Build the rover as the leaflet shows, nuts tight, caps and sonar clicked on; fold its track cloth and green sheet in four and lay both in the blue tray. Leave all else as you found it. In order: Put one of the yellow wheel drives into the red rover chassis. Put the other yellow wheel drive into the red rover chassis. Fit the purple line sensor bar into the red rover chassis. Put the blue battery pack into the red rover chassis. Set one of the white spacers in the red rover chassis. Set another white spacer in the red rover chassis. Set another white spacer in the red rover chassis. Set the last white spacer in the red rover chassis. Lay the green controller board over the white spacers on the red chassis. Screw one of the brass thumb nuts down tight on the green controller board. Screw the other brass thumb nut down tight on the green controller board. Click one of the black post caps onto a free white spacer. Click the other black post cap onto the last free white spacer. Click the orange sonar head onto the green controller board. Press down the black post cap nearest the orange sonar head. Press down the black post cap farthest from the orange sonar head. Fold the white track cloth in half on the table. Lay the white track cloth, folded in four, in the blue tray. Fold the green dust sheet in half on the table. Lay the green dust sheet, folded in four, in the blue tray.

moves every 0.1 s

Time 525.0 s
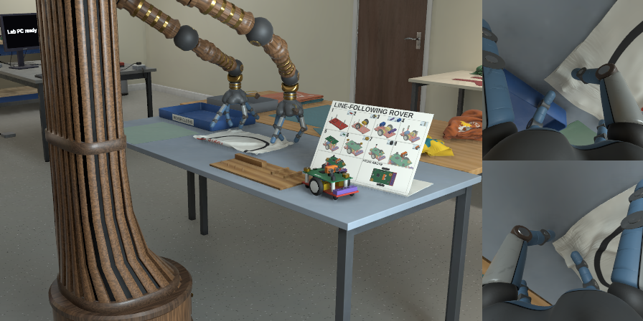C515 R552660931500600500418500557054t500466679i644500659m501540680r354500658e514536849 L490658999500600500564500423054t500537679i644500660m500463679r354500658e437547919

R497483499m499496499 L498475490
R496486499500499500500 L496474482
R495489499500498500500m500497499 L494474472e509493465
R495490498e502494502 L492475464
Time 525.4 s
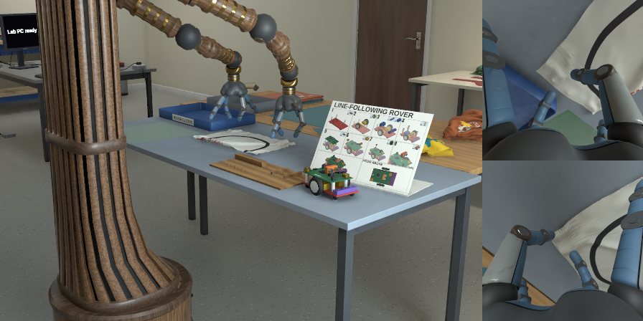C515 R551655930501600500417501556050t500466679i644500659m500535679r354500658e517533845 L488647991501600500564500423050t500535679i644500660m500465679r354500658e441544904

R494491498500499501500 L491478459
R493492500 L490483458
R493494500500499500500 L492490460
R495494501 L494494461
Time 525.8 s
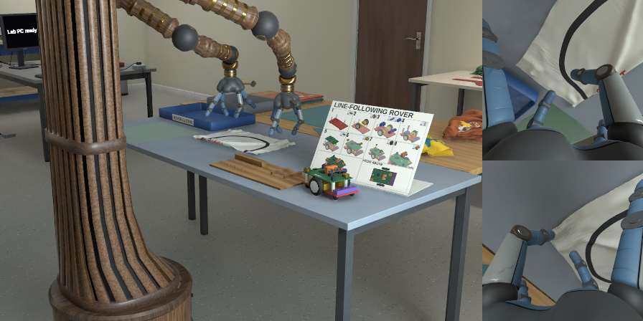C515 R549652930500600500416500555050t500466679i644500659m500535679r354500658e519530844 L485640973501600501564500423050t500535679i644500660m500465679r354500658e440544883

R495495501500499500500 L495496461
R495496500 L494497460e494498469
R495496500500499500500 L494497458
R495496500 L496497457
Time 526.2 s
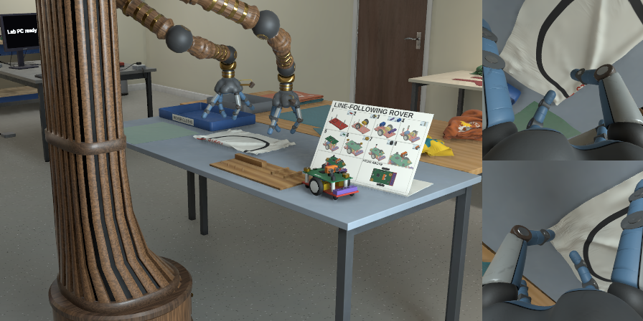C515 R548650931500600500415500553050t500466679i644500659m500535679r354500658e520529843 L483639954501600501564500423050t500535679i644500660m500465679r354500658e435544866

R494497501500499500500 L497498457
R494497501 L498498458
R494497501500499500500 L500498459
R495498500 L502499460e492493477
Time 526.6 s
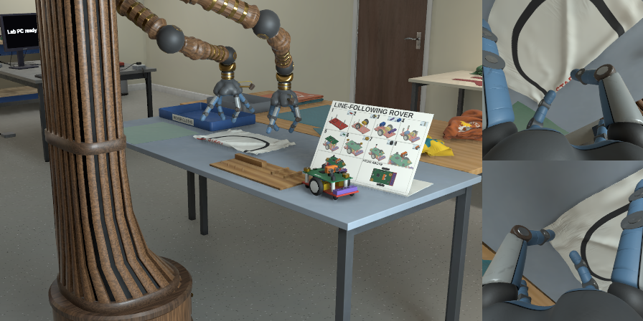C515 R546650931500600500415500552050t500466679i644500659m500535679r354500658e520529843 L483639936500600501564500423050t500535679i644500660m500465679r354500658e429543851

R495499501500499500500 L505499462
R496498501 L509499464
R495498501500499500500 L512500466
R495499500 L515502468
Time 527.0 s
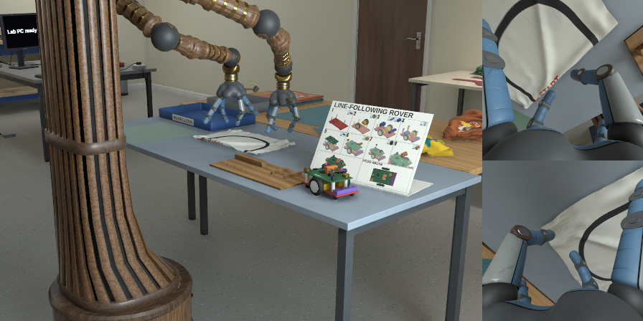C515 R544649931500600500414500551050t500466679i644500659m500535679r354500658e520529843 L488639920500600500564500423050t500535679i644500660m500465679r354500658e425540841

R496499500 L516505468
R496499501 L517508467
R496499501500499500500 L519511467e501497498
R496499500 L519513469e503497501
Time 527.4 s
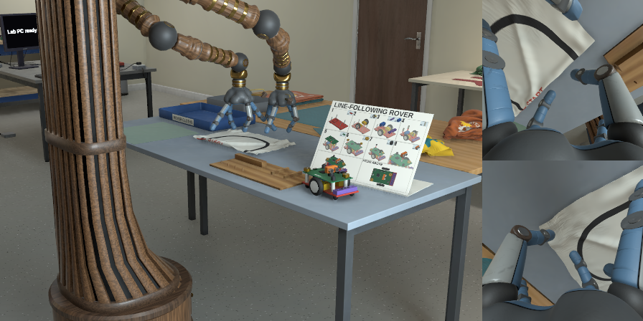C515 R543650932500600500413500550050t500466679i644500659m500535679r354500658e520529843 L496643905499600500564501423050t500535679i644500660m500465679r354500658e423539838

R497499500 L519512471
R497499501 L517511475
L513509482
R497498500 L508505489
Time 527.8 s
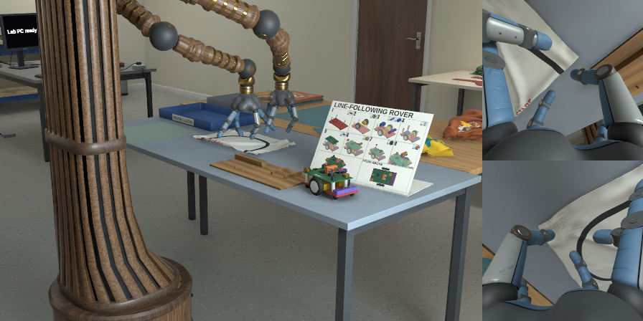C515 R543650932500600500414500550050t500466679i644500659m500535679r354500658e520529843 L504648895499600500564501423050t500535679i644500660m500465679r354500658e424539839

L503501495
hold
Li502500498
Li503500497
Ri503500497
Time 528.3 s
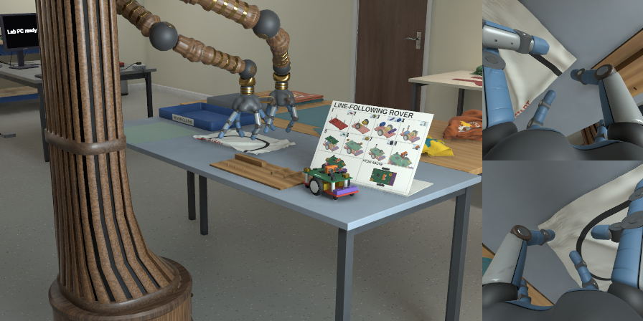C515 R543649932500600500413500550050t500466679i644500659m500535679r354500658e520529842 L504648895500600500564500423050t500535679i643500660m500465679r354500658e424539839

Li504501496
R499499500
Ri503500496 Li505501495
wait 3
Ri505501495 Li505500495
Ri505501494 Li505500494
Ri506501493 Li505500494
R498500500i506500493 L499500500i505500494
R497502500i506500493 L500503500i505500493
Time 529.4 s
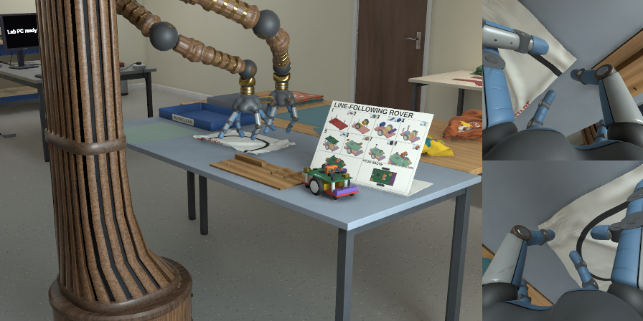C515 R543650932500600500413500550050t500466679i644500659m500535679r354500658e520529843 L504649895500600500564500423050t500535679i644500659m500465679r354500658e424539839

R496505499i506500493 L502507502i505500493
R495509499i506500492 L504511503i505500492
R495511499500500499500i507501491 L505513503i506500492
R495513499i508501490e494507508 L504515502i507501490
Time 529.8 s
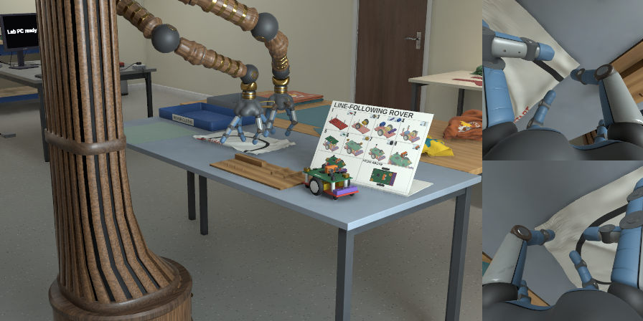C515 R542654931499600500413500549050t500466679i644499659m500535679r354500658e519531843 L506654896500600500565500424050t500535679i644498659m500465679r354500658e425542843

R495515499i509502489 L503515501i509502489
R495515500i510502488 L502515501i510502488
R495515500i510503488 L501515500i510502487
R496513500i510503487 L501513500i507503491
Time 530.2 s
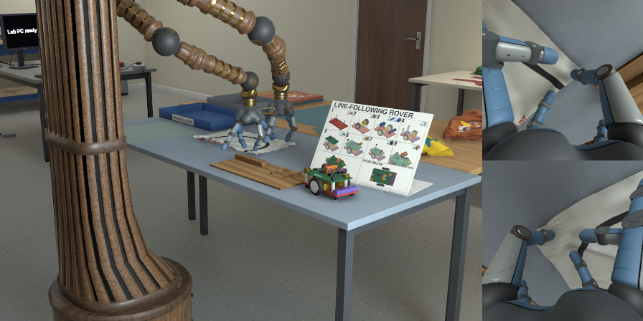C515 R541661931499600500412499548050t500466679i647498656m500535679r354500658e516535846 L507662896501600501565500424050t500535679i647499657m500465679r354500658e425545847

R496511500i508504489 L500510500i507503490
R496509500i509504488 L500507500i508503489
R496506500i509504488 L500504500i509502488
Ri510503487 L500501500i510502487
